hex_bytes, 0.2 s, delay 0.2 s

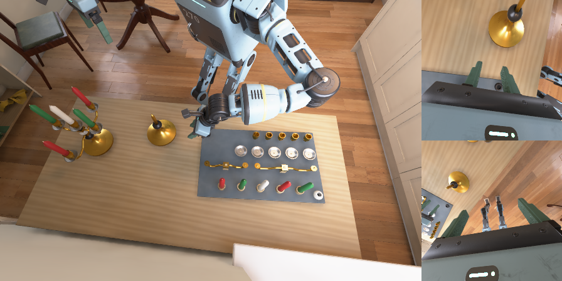R -392 433 613, 0 100 0, -72 0 69, 110. L -94 705 371, -52 85 5, 12 1 99, 42. Base. Camera 837, -2 91 42, 100 3 0

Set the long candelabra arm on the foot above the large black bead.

8008008008008008000005DC7777167F677C8059DC800800800
